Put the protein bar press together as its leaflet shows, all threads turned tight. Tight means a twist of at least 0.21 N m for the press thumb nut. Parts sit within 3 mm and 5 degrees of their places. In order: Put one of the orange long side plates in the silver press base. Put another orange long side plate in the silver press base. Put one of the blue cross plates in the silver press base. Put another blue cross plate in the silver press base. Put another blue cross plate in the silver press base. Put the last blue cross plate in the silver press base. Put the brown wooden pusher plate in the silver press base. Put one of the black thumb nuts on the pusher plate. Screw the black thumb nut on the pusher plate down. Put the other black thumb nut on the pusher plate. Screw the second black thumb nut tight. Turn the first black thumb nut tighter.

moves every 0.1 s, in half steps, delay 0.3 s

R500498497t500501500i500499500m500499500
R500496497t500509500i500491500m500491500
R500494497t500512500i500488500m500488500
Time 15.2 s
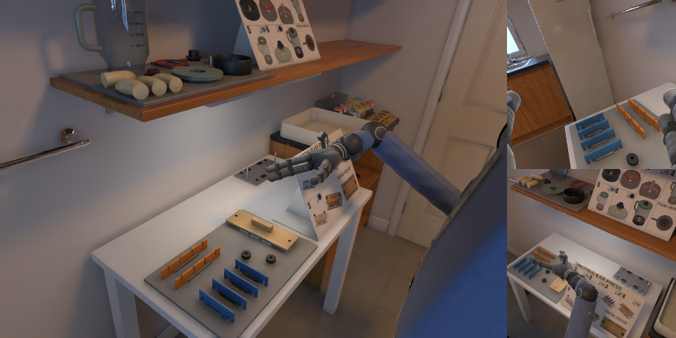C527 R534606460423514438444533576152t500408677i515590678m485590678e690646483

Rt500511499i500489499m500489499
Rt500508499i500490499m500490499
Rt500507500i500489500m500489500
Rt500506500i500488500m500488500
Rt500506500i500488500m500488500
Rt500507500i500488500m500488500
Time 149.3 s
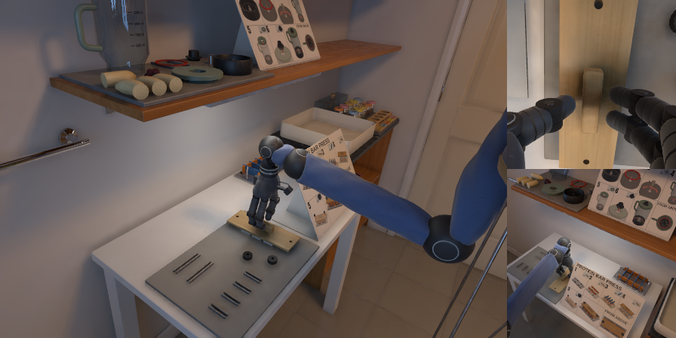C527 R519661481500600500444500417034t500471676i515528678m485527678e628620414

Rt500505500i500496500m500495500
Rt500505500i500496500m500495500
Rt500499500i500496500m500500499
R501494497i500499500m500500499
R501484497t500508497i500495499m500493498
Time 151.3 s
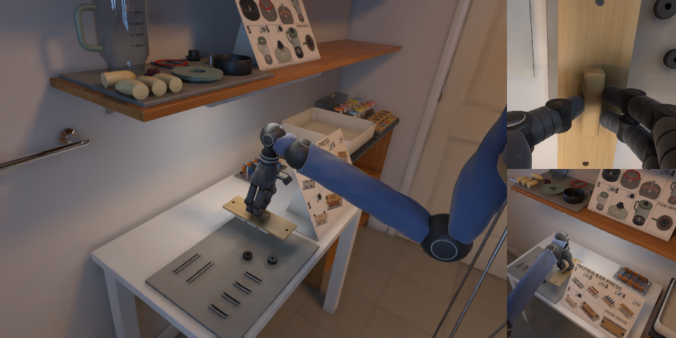C527 R511646482487599508444500417016t500481676i515520678m485519678e627619415

R456458605520526544500
R474468618510542543500m500483493
R491476622500554541500e476498495
R507484622489562538500
R519490620482566533500
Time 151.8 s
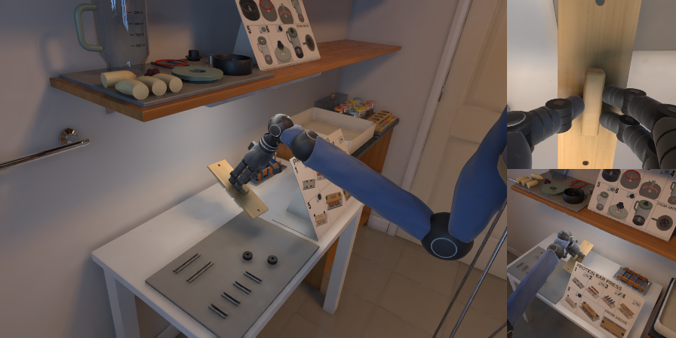C527 R498635503458586528435493424016t500481676i515520678m485519678e628619417

R531498620478570531500
R540506620475572530500e431484504
R548514618472570527500
R554518612470568524500
R561520613468566513500
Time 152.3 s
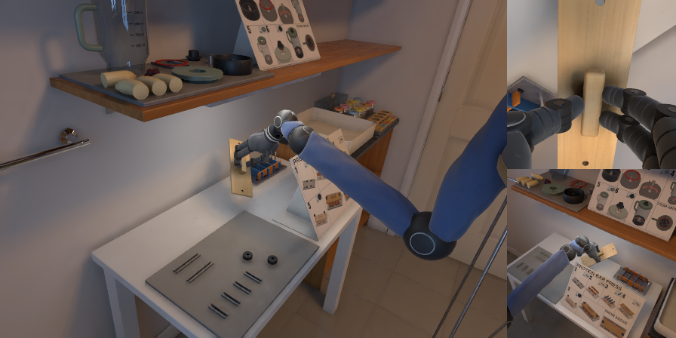C527 R502634539455578543411459480016t500481676i515520678m485519678e612617414

R564520606466560505500
R557516590465548495500e488470638
R544514567463534484500e504464654
R537512557462524478500
R542514559462514473500
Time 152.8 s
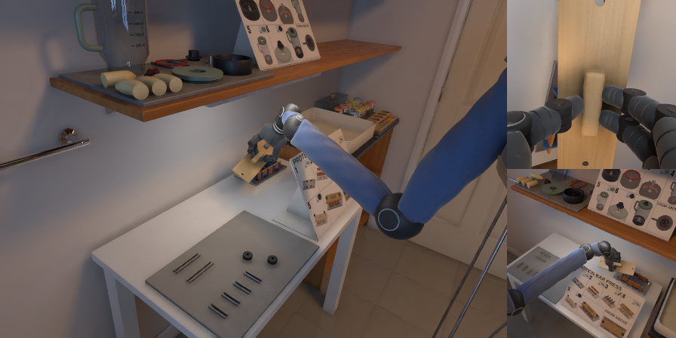C527 R517641566469586540421453540016t500481676i515520678m485519678e599610432

R547512563463504470500
R550508561466500473500
R546504554471500482500
R537500537482500489500
R522496520493500495500
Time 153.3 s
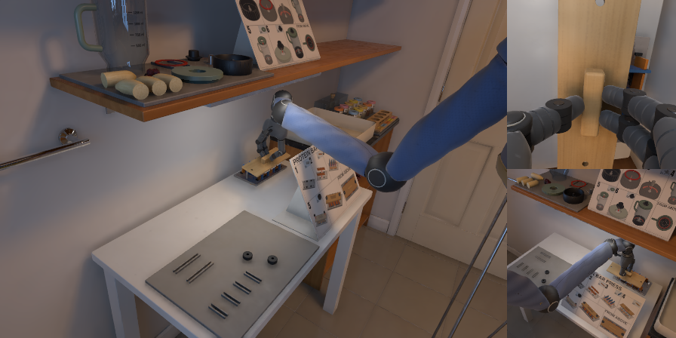C527 R528646582494599512420488559016t500481676i515520678m485519678e603597470

R510494506
R505492502
hold
hold
R490496506
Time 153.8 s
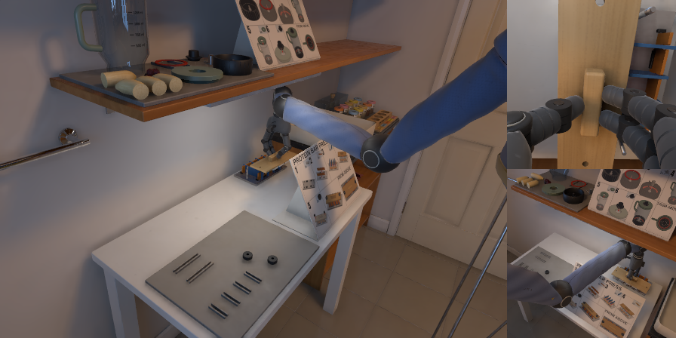C527 R534647587499600504420497560016t500481676i515520678m485519678e603591478

R477496515498500501500
R460494527
R451492535
R451494535501498502500
R460496527
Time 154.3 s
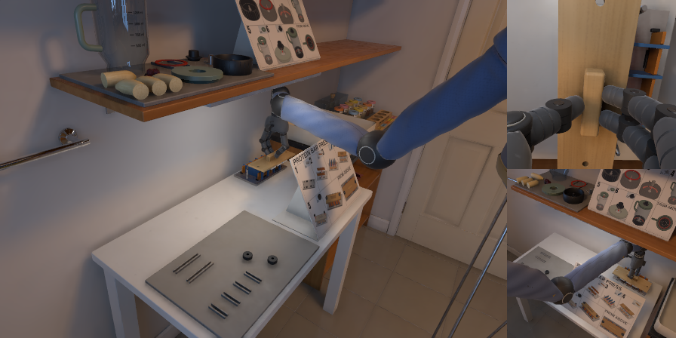C527 R529647591499600503420497560016t500481676i515520678m485519678e597587481

R477500513
R494502501501500502500t500518493m500482493
R503502496
hold
hold
